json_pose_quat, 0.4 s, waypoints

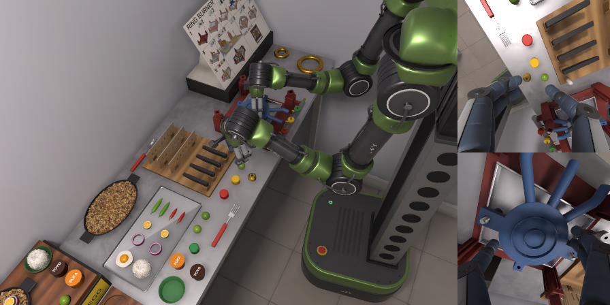R 517 -91 926, 7 3 -100, -35 94 0, 116, tips 0 -66 145, 12 67 147, -12 67 146. L 500 201 1012, 0 0 -100, 74 -67 0, 37, tips 0 28 145, 12 -27 146, -12 -27 147. Base. Camera 212 880 2011, 25 -54 -80, -95 -30 -9
{"right": {"position": [0.517, -0.091, 0.926], "rotation": [0.039, -0.180, 0.983, 0.010], "gripper": 0.116, "thumb": [0.000, -0.066, 0.145], "index": [0.012, 0.067, 0.147], "middle": [-0.012, 0.067, 0.146]}, "left": {"position": [0.500, 0.201, 1.012], "rotation": [0.001, 0.915, 0.404, -0.002], "gripper": 0.037, "thumb": [0.000, 0.028, 0.145], "index": [0.012, -0.027, 0.146], "middle": [-0.012, -0.027, 0.147]}, "base": [0.000, 0.000, 0.000]}

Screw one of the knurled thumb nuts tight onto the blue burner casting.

{"right": {"position": [0.520, -0.099, 1.017], "rotation": [0.070, -0.202, 0.977, 0.002], "gripper": 0.126, "thumb": [0.000, -0.075, 0.145], "index": [0.012, 0.074, 0.147], "middle": [-0.012, 0.074, 0.146]}, "left": {"gripper": 0.038}}
